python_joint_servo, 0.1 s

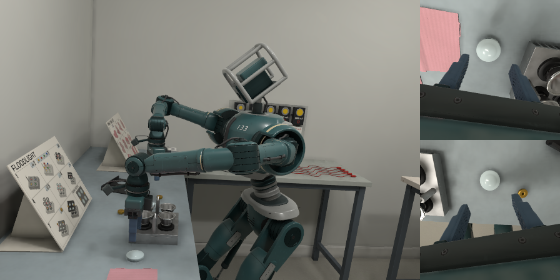R joints 106 39 -104 114 -80 81 73, 399 -129 142, 0 0 -100, 0 -100 0, 68. L joints 98 37 -109 79 -80 77 16, 545 229 87, 0 -1 -100, -39 -92 1, 66. Torso joints 353. Base. Camera 752 1159 574, -41 -89 -20, -91 40 9
right.servo_j([1.850, 0.679, -1.823, 1.998, -1.397, 1.412, 1.279])
right.gripper.move(0.068)
left.servo_j([1.708, 0.651, -1.904, 1.374, -1.399, 1.345, 0.287])
left.gripper.move(0.066)
torso.move(0.353)
base.move(0.000, 0.000, 0.000)

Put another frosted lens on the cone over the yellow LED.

left.servo_j([1.675, 0.650, -1.911, 1.368, -1.417, 1.314, 0.286])
